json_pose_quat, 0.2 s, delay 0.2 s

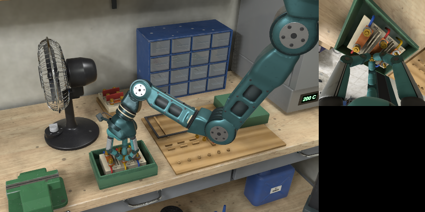R 493 153 75, -1 0 -100, -46 -89 1, 9, tips 0 -12 150, 11 6 149, -13 7 151. Base. Camera -111 836 833, 48 -70 -53, -82 -57 2
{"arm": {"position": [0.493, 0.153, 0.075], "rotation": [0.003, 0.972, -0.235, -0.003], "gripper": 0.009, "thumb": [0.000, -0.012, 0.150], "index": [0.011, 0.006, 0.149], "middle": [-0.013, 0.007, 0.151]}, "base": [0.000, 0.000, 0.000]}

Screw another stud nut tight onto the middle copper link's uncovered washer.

{"arm": {"position": [0.493, 0.154, 0.075], "rotation": [-0.001, 0.981, -0.194, -0.002], "gripper": 0.013, "thumb": [0.000, -0.014, 0.151], "index": [0.012, 0.007, 0.149], "middle": [-0.014, 0.009, 0.151]}}
